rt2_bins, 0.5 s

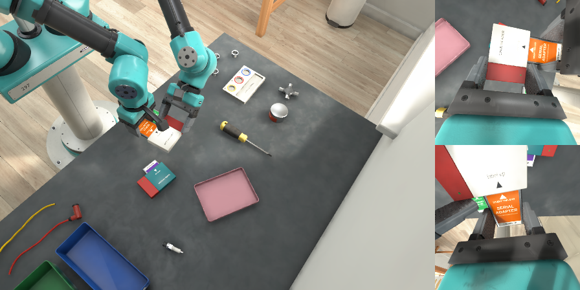R 670 -48 952, 1 -1 -100, 18 -98 1, 53. L 739 17 955, 13 -74 -66, -98 -18 0, 70. Camera 1104 -303 1708, -26 40 -88, 76 64 7

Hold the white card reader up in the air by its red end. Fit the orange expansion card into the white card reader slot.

0 137 129 128 128 128 128 138 128 128 128 130 128 128 93
